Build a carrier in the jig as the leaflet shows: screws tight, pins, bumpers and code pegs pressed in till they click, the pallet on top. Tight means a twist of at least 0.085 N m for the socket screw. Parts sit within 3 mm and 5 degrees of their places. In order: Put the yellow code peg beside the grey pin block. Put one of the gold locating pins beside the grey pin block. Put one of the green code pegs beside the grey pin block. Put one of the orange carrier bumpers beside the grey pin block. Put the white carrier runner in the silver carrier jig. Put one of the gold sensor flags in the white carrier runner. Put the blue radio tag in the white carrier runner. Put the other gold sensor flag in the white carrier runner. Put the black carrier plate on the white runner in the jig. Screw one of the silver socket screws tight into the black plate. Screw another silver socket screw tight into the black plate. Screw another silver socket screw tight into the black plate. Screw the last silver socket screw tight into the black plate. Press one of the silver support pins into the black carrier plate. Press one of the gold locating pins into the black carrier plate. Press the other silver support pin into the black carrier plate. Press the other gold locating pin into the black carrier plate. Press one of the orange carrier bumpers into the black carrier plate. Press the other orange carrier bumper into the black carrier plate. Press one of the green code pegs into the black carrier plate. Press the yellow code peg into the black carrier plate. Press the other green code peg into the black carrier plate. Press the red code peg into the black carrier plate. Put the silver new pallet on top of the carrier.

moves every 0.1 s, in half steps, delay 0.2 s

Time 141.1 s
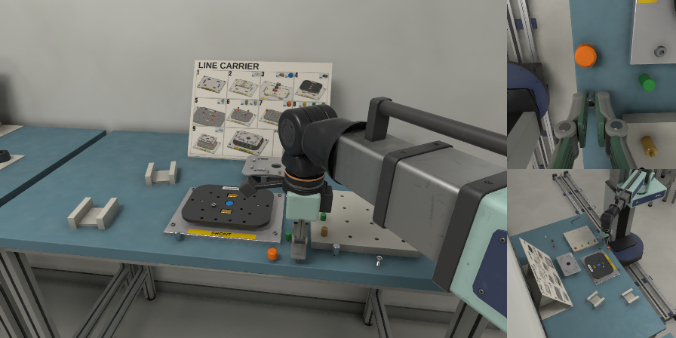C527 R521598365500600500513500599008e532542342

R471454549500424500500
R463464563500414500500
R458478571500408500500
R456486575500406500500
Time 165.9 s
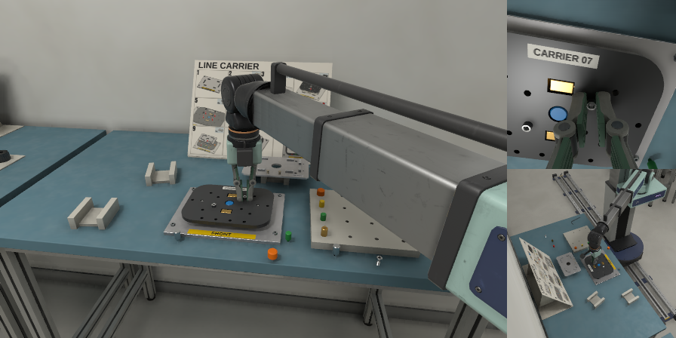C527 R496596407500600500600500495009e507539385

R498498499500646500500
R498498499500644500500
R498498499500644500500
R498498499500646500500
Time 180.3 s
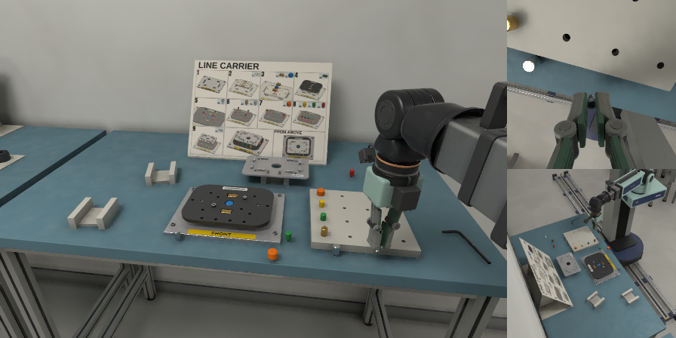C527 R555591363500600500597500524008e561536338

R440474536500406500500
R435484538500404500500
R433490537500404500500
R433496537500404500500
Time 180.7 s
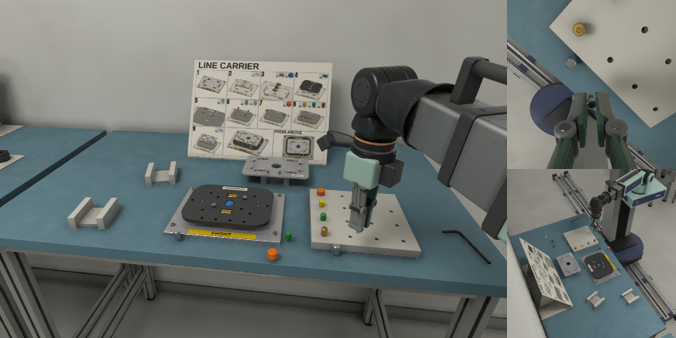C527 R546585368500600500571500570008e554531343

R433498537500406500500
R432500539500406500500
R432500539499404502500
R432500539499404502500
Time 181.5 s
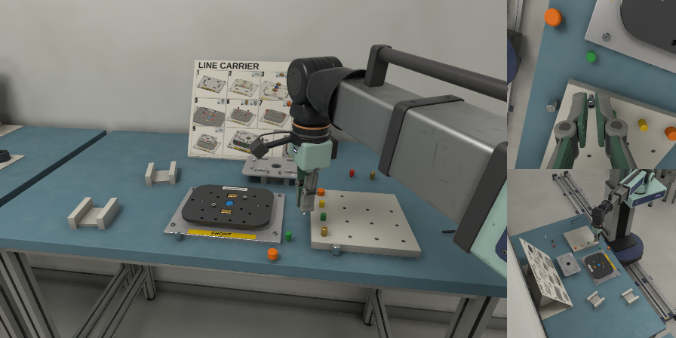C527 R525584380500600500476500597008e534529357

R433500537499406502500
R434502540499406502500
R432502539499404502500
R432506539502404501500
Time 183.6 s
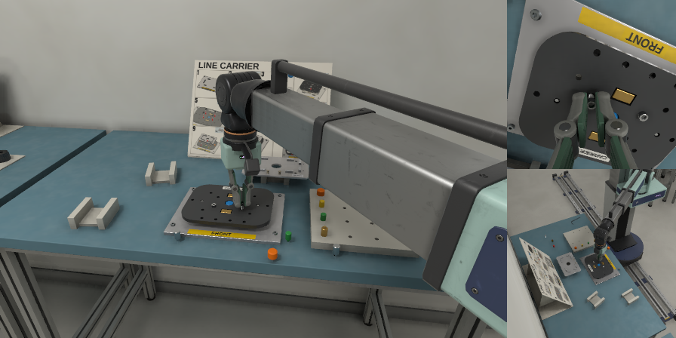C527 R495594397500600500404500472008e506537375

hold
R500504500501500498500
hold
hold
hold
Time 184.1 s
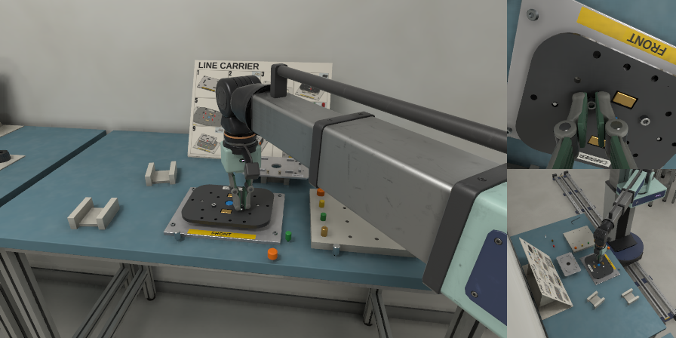C527 R494595397500600500404500472008e506538375

R500504500500546500500
R500504500500594500500
R500504500500630500500
R500504500500642500500
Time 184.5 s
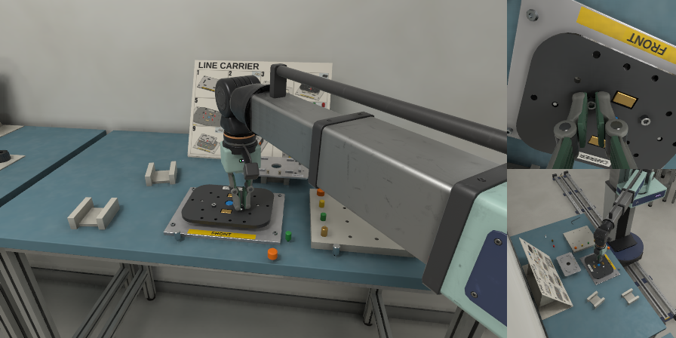C527 R494595397500600500403500476008e506538375

R500504500500646500500
R500504500500648500500
R500504500500648500500
R500504500500646500500
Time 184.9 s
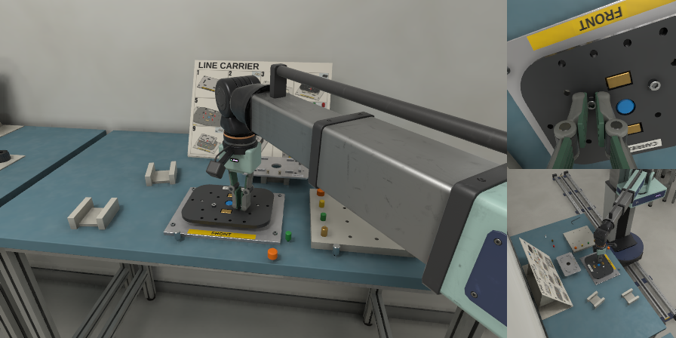C527 R494595397500600500414500550008e506538375

R501504498500646500500
R503504499500646500500
R503504499500648500500
R503504499500648500500
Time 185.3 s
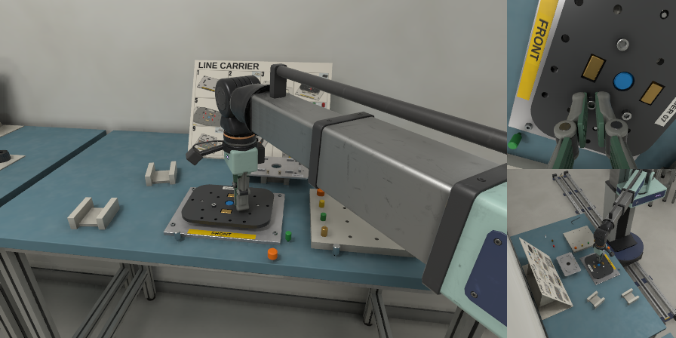C527 R494595397500600500480500598008e506538375

R501504498500648500500
R501504498500646500500
R501504498498646499500
R501504498498646499500
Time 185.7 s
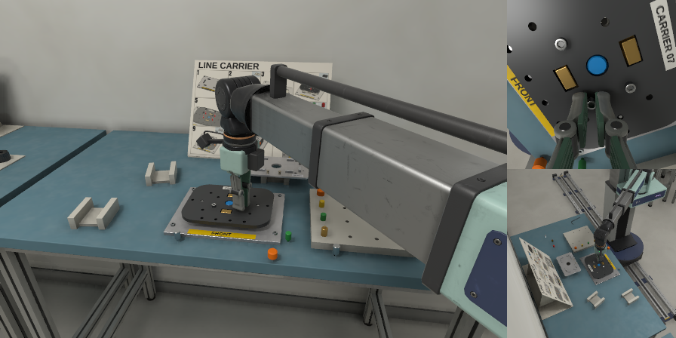C527 R494595397500600500551500586008e506538375

R501504498500648500500
R501504498500648500500
R501504498500648500500
R501504498500646500500
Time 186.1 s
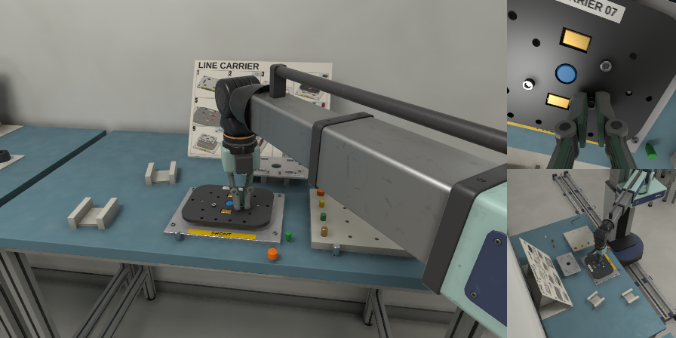C527 R494595397500600500598500520008e506538375

R501504498500646500500
R501504498500646500500
R501504498500648500500
R501504498500648500500
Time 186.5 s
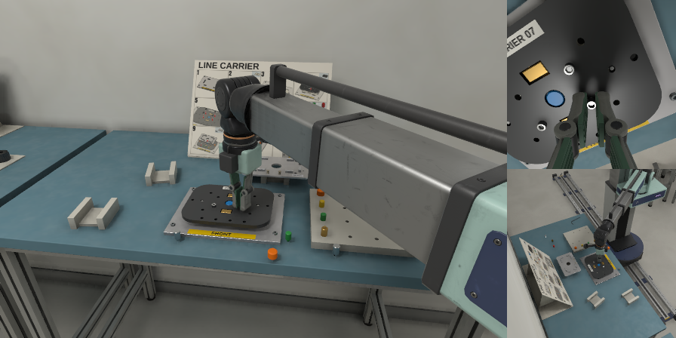C527 R495595397500600500574500433008e506539375

R499502497500646500500
R499502497500646500500
R498502499502646501500
R500502500502640501500
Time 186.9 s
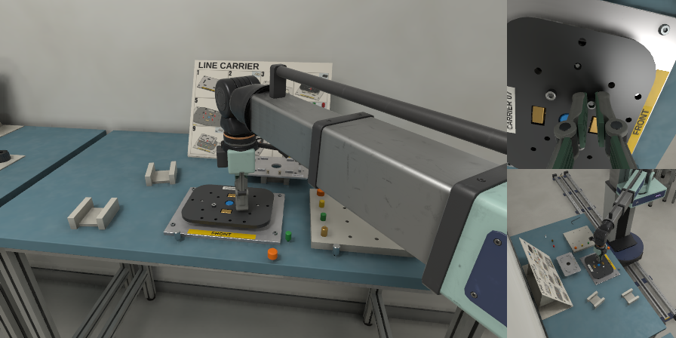C527 R495595397500600500499500400008e506539375

R500502500500600500500
R500502500500554500500
hold
hold
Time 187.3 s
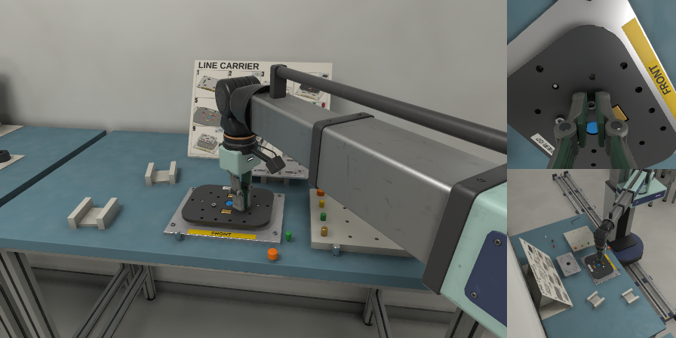C527 R495595397500600500429500429008e506539375

hold
R500502500500500500500
hold
R500502500500498500515
R500502500500496500509
R500504500500494500500
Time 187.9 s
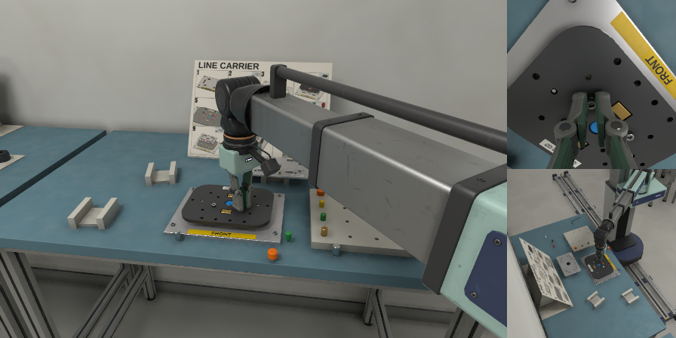C527 R495595397500600500423500436008e506539375

R500504500500494500500
R499504502500470500500
R499502502500428500500
R499502502500388500500
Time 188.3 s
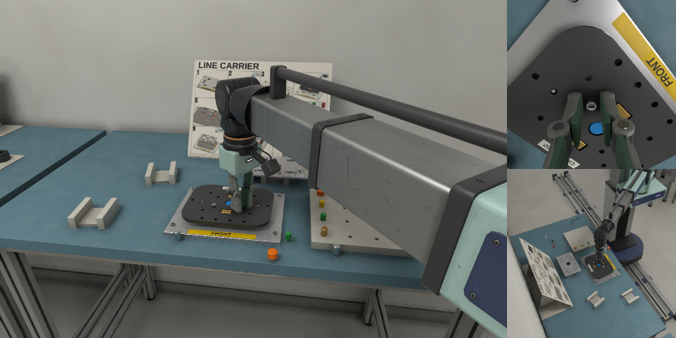C527 R494596397500600500425500434017e506539375

R500500500500366500500
R500500500500358500500
R500500500500356500500
R500500500500354500500
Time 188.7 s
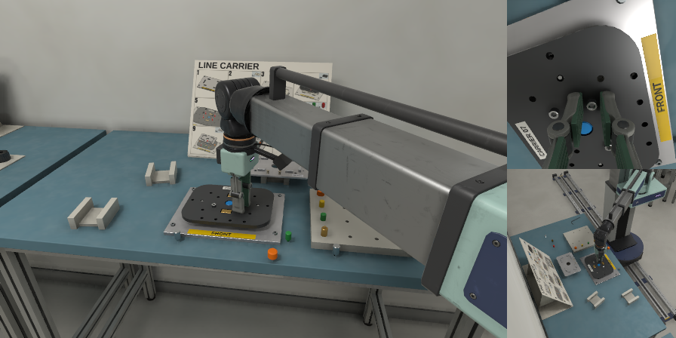C527 R494596397500600500467500406017e506539375

R500500500498354499500
R500500500498354499500
R500500500500356500500
R500500500500356500500
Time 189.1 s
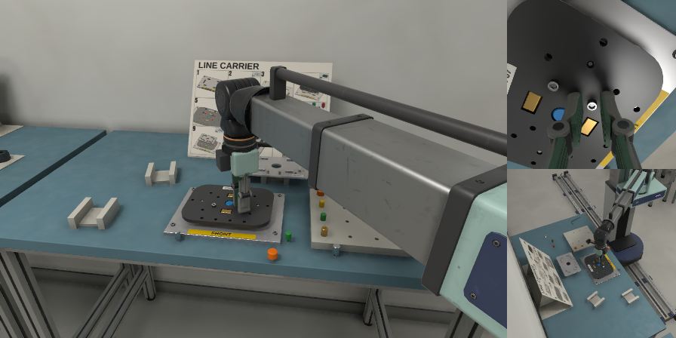C527 R494596397500600500548500412017e506539375

R500500500500356500500
R500500500500356500500
R500500500500356500500
R500500500500356500500
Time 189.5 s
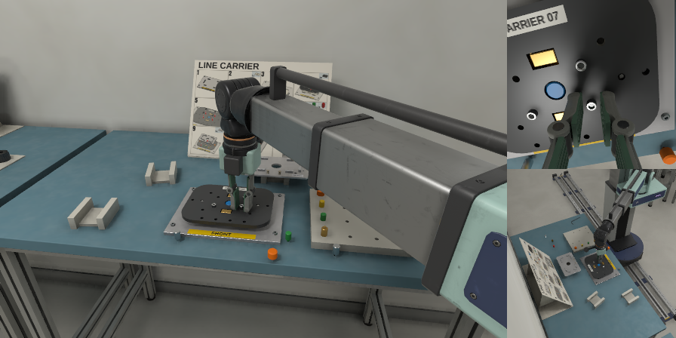C527 R494596397500600500597500476017e506539375

R500500500500354500500
R500500500498354499500
R500500500498354499500
R500500500500356500500
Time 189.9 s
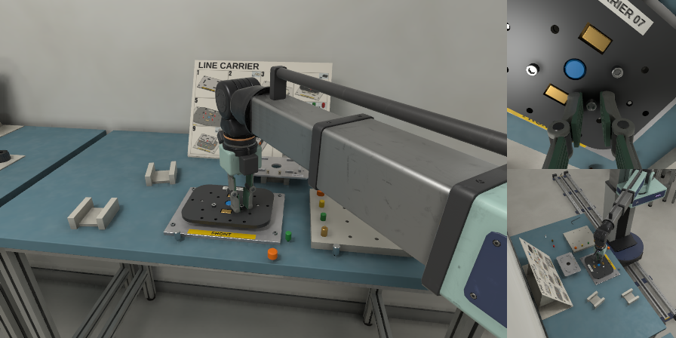C527 R494596397500600500588500547017e506539375

R500500500500356500500
R500500500500356500500
R500500500500356500500
R500500500500356500500
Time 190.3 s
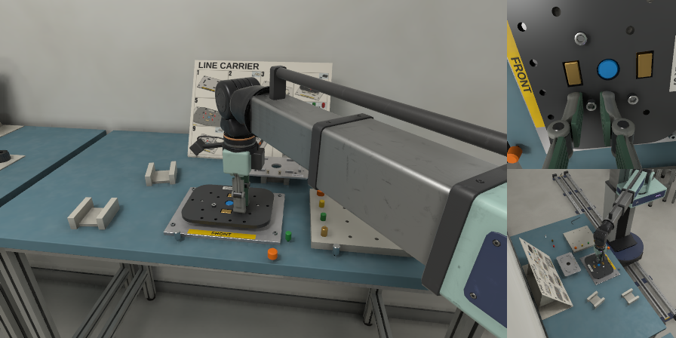C527 R494596397500600500515500599017e506539375

R500500500500356500500
R500500500500354500500
R500500500500354500500
R500500500500356500500
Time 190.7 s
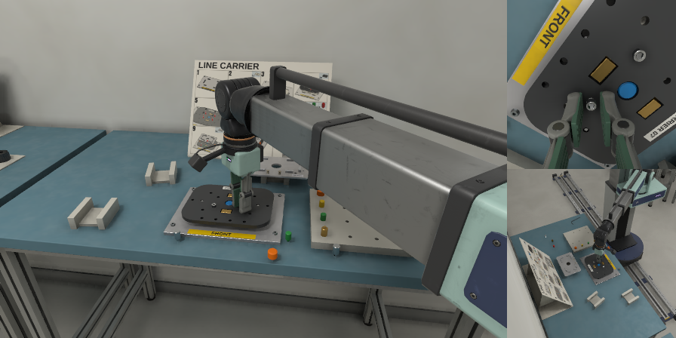C527 R494596397500600500437500578017e506539375

R500500500500356500500
R500500500500382500483
R500500500500426500500
R500500500500494500500
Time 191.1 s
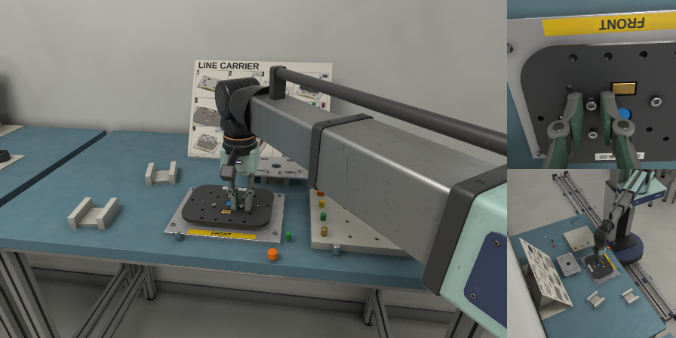C527 R494596397500600500400500505017e506539375

R500500500500562500500
R500500500500610500500
R500500500500636500500
R500500500500642500500
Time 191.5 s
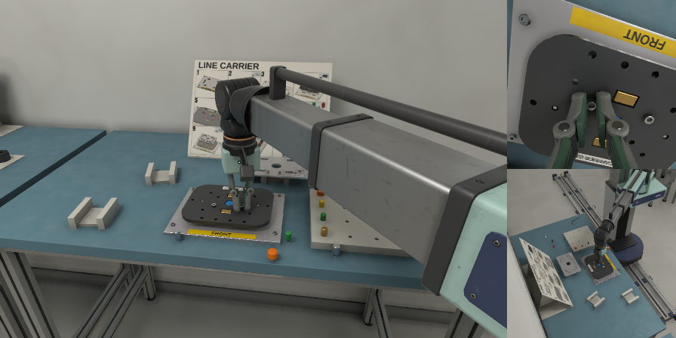C527 R494596397500600500401500486009e506539375

R500500500500644500500
R500500500500644500500
R500500500500646500500
R500500500500646500500
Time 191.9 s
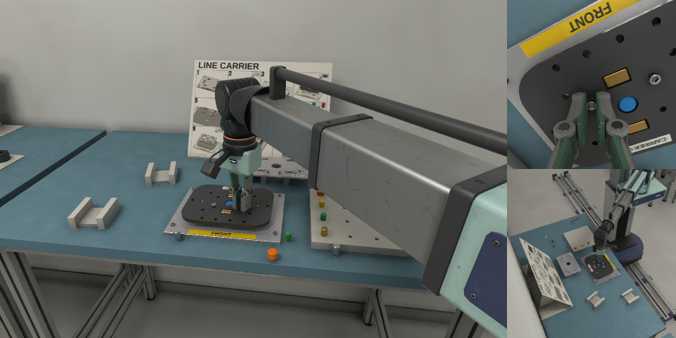C527 R494596397500600500421500561009e506539375

R500500500500646500500
R500500500500646500500
R500500500500646500500
R500500500501644498500
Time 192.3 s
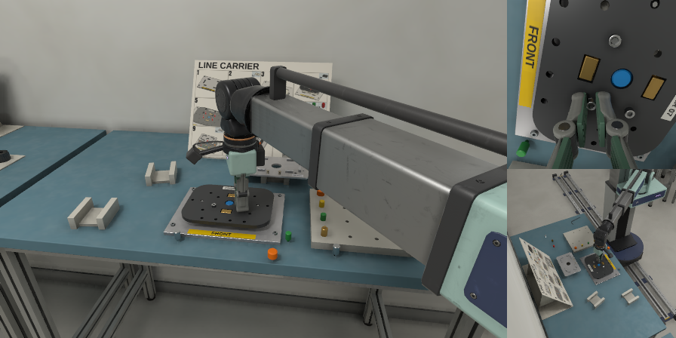C527 R494596397500600500492500600009e506539375

R500500500501644498500
R500500500501644498500
R500500500502646501500
R500500500502646501500
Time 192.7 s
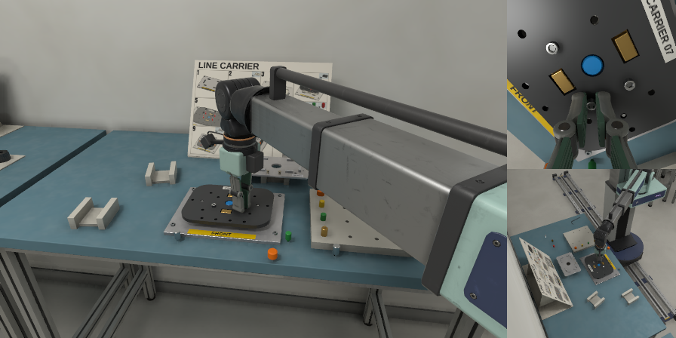C527 R494596397500600500561500580009e506539375

R500500500502646501500
R500500500500644500500
R500500500500644500500
R500500500500646500500
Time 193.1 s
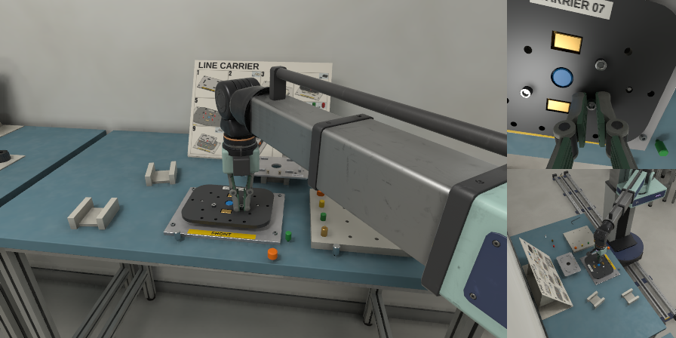C527 R494596397500600500600500498009e506539375

R500500500500646500500
R500500500500646500500
R500500500500644500500
R500500500500644500500
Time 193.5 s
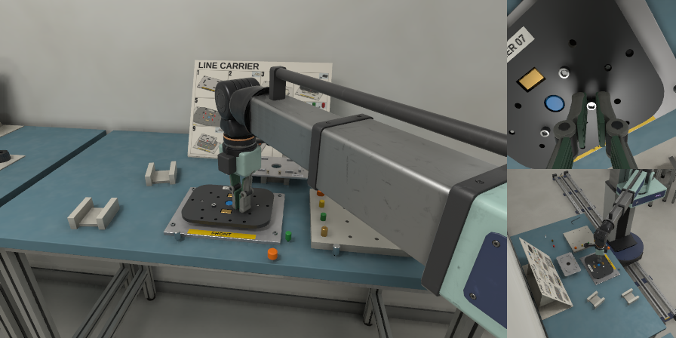C527 R494596397500600500566500424009e506539375

R500498500500646500500
R500498500500646500500
R500498500500646500500
R500498500501620498500
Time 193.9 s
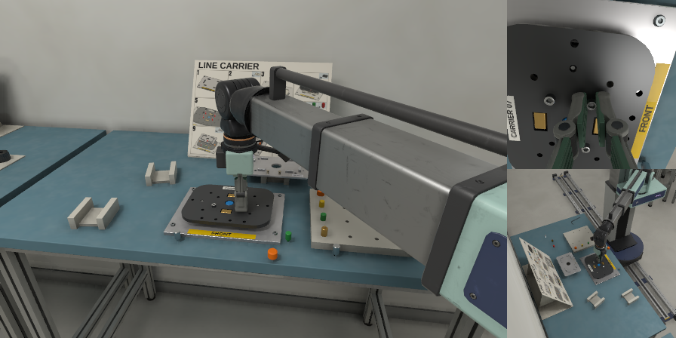C527 R494596397500600500488500401009e506539375

R500498500501576498500
hold
hold
hold
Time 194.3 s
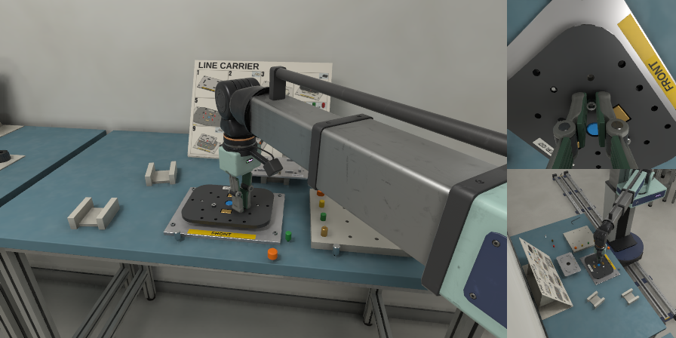C527 R494596397500600500429500429009e506539375

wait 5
R501496498
hold
hold
R500496500500498500514
R500496500500488500508
R500496500500450500500
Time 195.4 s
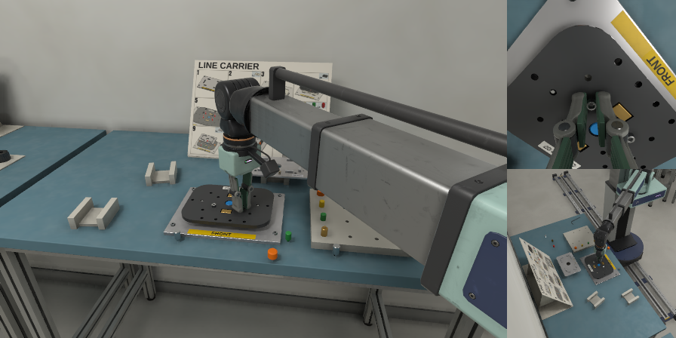C527 R494596397501600500424500436009e506539375

R500500500500408500500
R500502500500374500500
R500500500500360500500
R500500500500356500500
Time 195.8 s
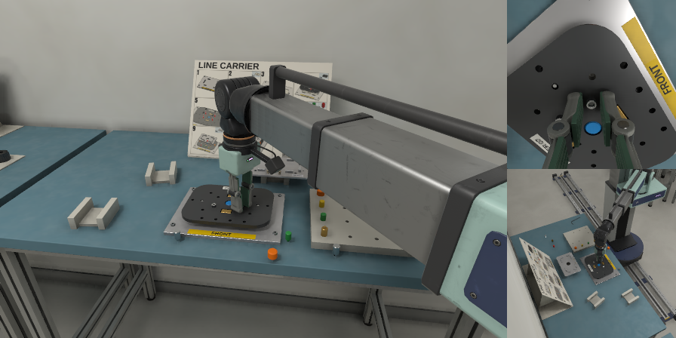C527 R494596397500600500440500420017e506539375

R500500500500356500500
R500500500500356500500
R500500500498354499500
R500500500498354499500
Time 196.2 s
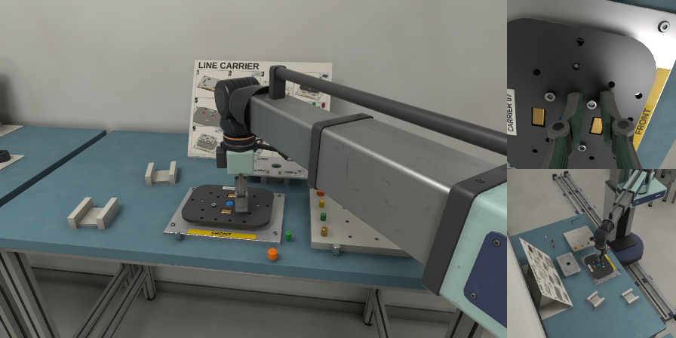C527 R494596397500600500517500401017e506539375

R500500500498354499500
R500500500500356500500
R500500500500356500500
R500500500500356500500
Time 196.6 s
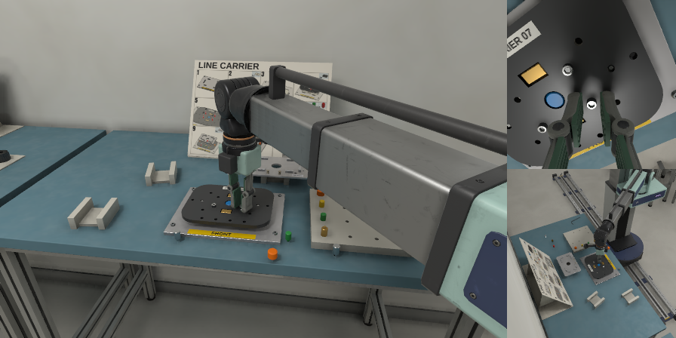C527 R494596397501600500585500447017e506539375

R500500500498354499500
R500500500498354499500
R500500500500354500500
R500500500500354500500
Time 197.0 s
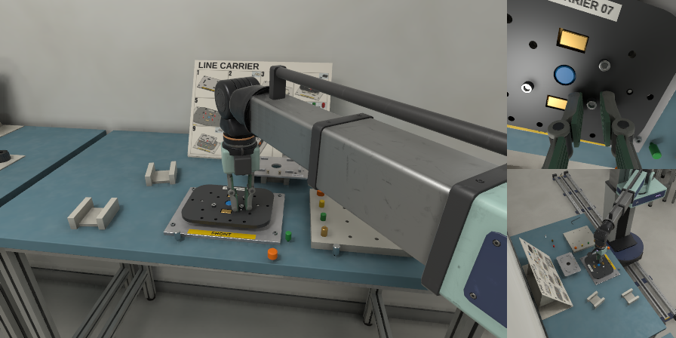C527 R494596397500600500596500526017e506539375

R500500500500356500500
R500500500500356500500
R500500500500356500500
R500500500500354500500
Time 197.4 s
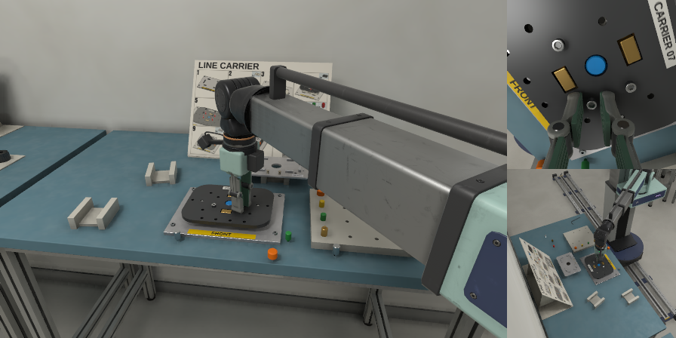C527 R494596397500600500545500589017e506539375

R500500500498354499500
R500500500498354499500
R500500500500356500500
R500500500500356500500
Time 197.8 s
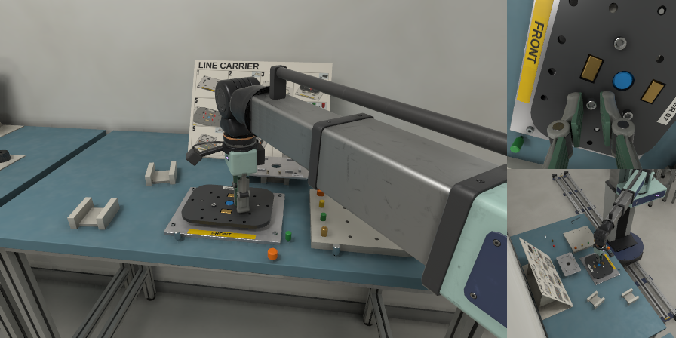C527 R494596397500600500474500597017e506539375

R500500500500354500500
R500500500500354500500
R500500500500362500483
R500500500500404500500
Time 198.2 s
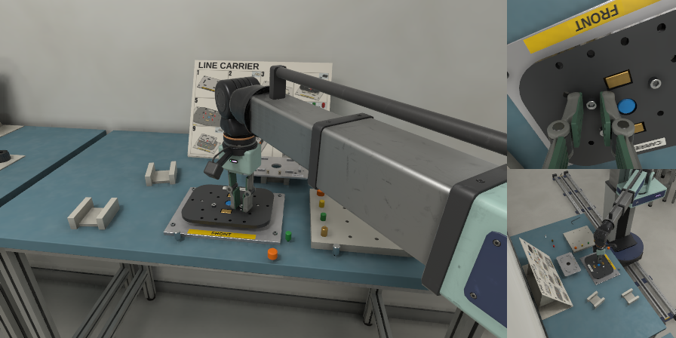C527 R494596397500600500407500536017e506539375

R500500500500458500500
R500500500500530500500
R500500500500588500500
R500500500500626500500
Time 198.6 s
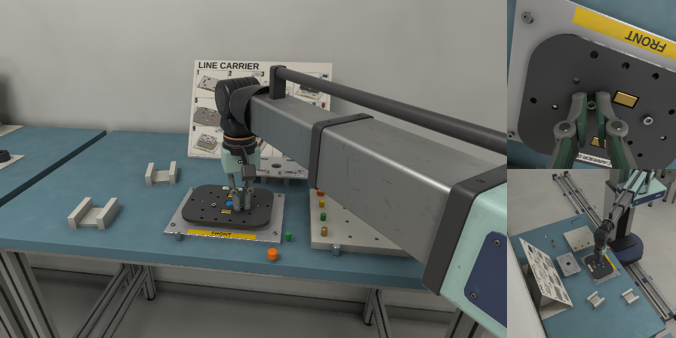C527 R494596397500600500403500476008e506539375

R500500500500640500500
R500500500500644500500
R500500500500644500500
R500500500500646500500
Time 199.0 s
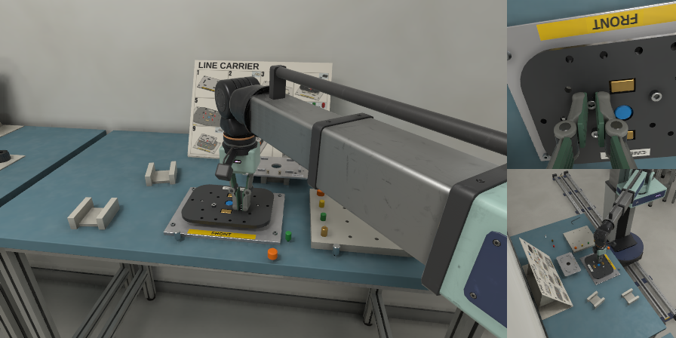C527 R494596397500600500403500524008e506539375

R500500500500646500500
R500500500500646500500
R500500500500644500500
R500500500500644500500
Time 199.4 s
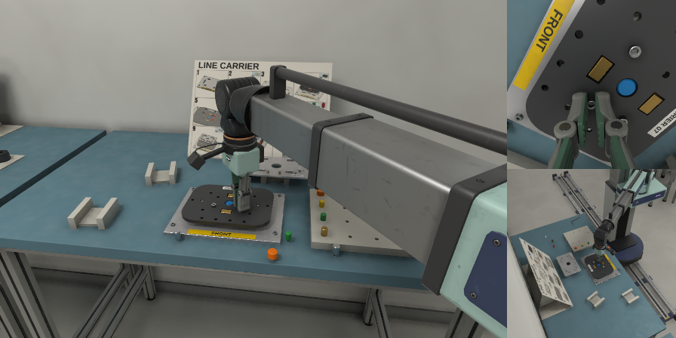C527 R494596397500600500462500592008e506539375

R500500500500644500500
R500500500500646500500
R500500500500646500500
R500500500500646500500
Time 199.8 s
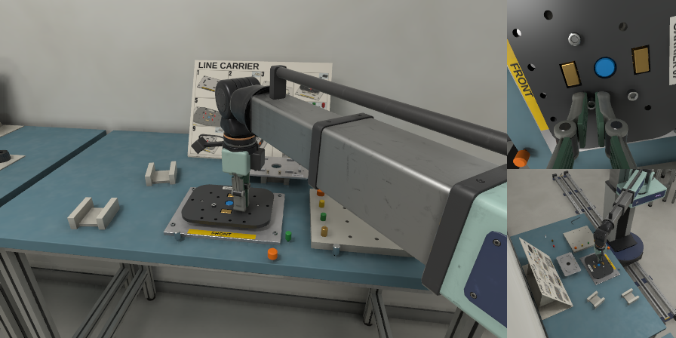C527 R494596397500600500533500594008e506539375

R500500500500646500500
R500500500500644500500
R500500500500644500500
R500500500500644500500
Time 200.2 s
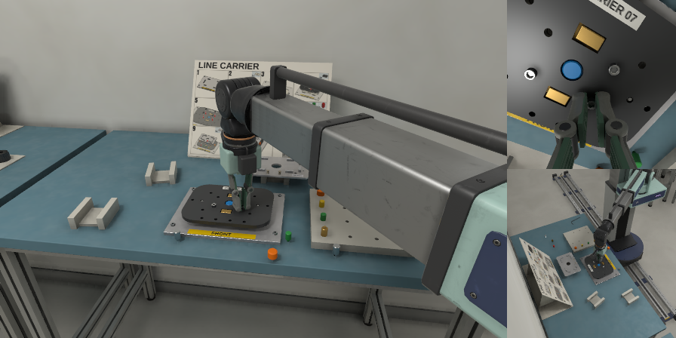C527 R494596397500600500596500529008e506539375

R500500500500646500500
R500500500500646500500
R500500500500646500500
R500500500500646500500
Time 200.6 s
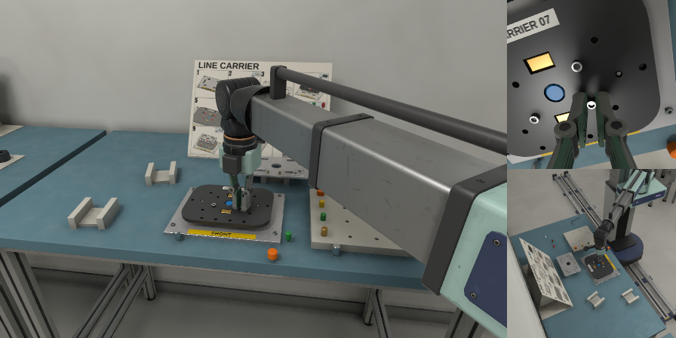C527 R494596397500600500586500449008e506539375

R500500500500644500500
R500500500500644500500
R500500500500644500500
R500500500500646500500
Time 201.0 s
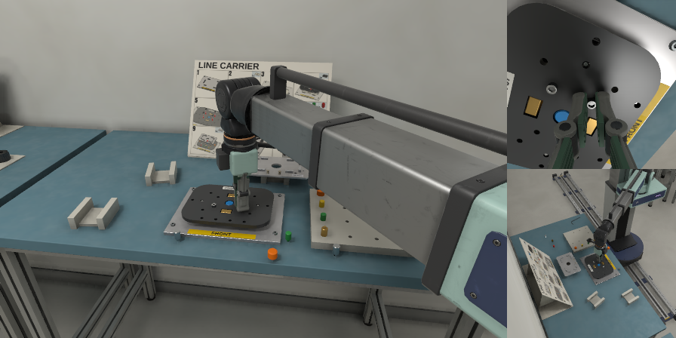C527 R494596397500600500529500404008e506539375

R500500500501638498500
R500500500501600498500
hold
R500500500500520500500
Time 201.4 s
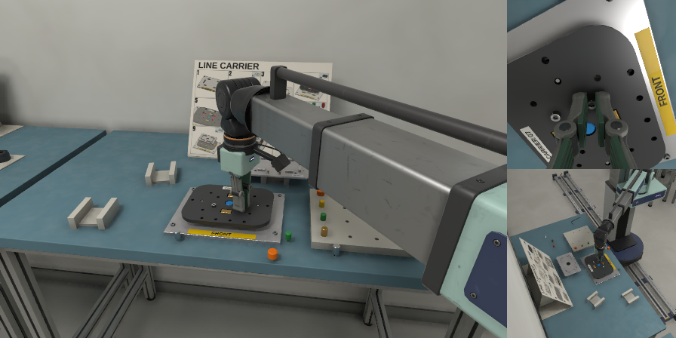C527 R494596397500600500441500419008e506539375

hold
hold
hold
R500500500500498500515
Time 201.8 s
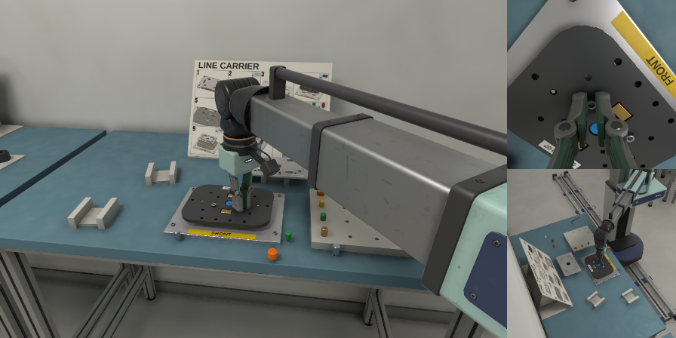C527 R494596397500600500423500436008e506539375

R500500500500488500509
R500500500500450500500
R500500500500406500500
R500500500500374500500
R500500500500360500500
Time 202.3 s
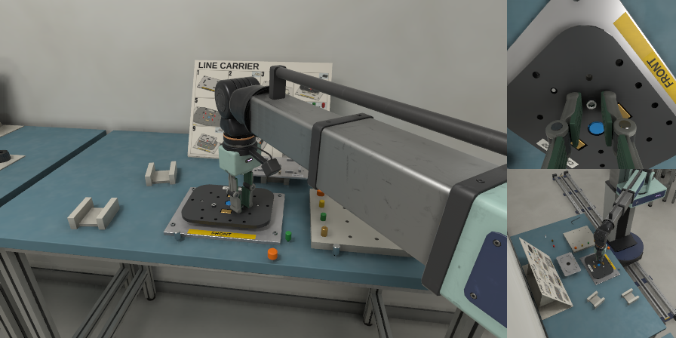C527 R494596397500600500429500430023e506539375

R500500500500356500500
R500500500500354500500
R500500500498354499500
R500500500498356499500
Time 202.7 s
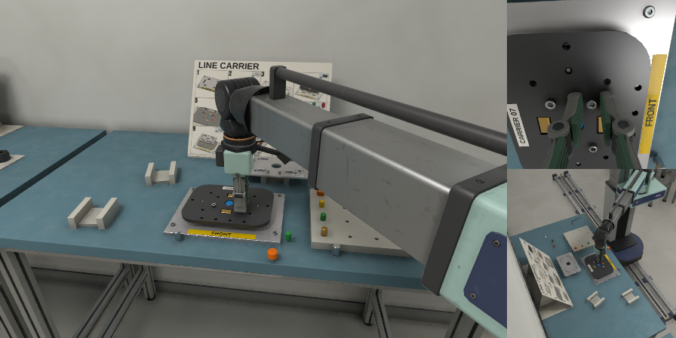C527 R494596397500600500496500400017e506539375

R500500500498356499500
R500500500500356500500
R500500500500354500500
R500500500500354500500
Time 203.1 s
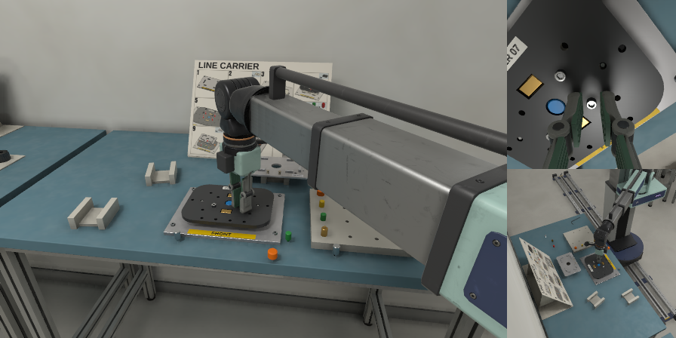C527 R494596397500600500571500430017e506539375

R500500500500354500500
R500500500500354500500
R500500500498356499500
R500500500498356499500
